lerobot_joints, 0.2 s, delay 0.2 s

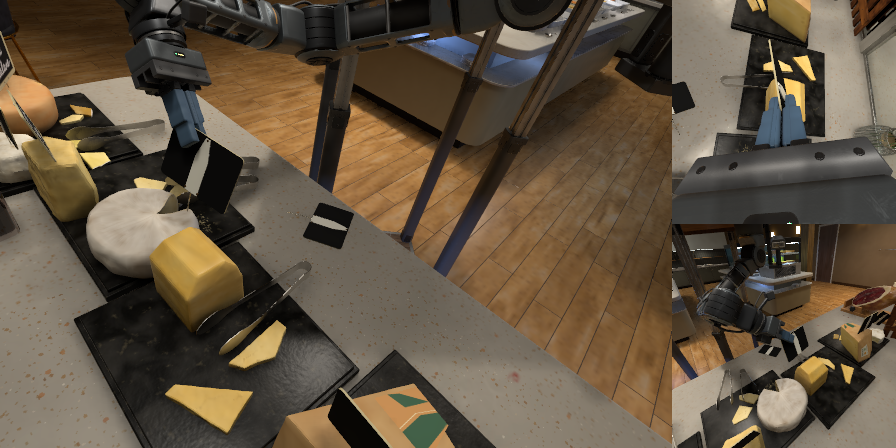R joints 116 62 -65 85 104 -93 84, 547 -512 1129, 62 40 -67, 75 -54 37, 6. Torso joints 476. Camera 1032 -374 1435, -73 14 -67, 3 98 17
{"j1.pos": 115.8, "j2.pos": 62.0, "j3.pos": -64.8, "j4.pos": 84.8, "j5.pos": 103.8, "j6.pos": -93.2, "j7.pos": 83.5, "grip.pos": 7, "t1.pos": 476.2}

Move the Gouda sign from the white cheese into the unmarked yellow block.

{"j1.pos": 111.8, "j2.pos": 62.4, "j3.pos": -66.6, "j4.pos": 84.2, "j5.pos": 101.2, "j6.pos": -88.9, "j7.pos": 105.5, "grip.pos": 0, "t1.pos": 476.2}
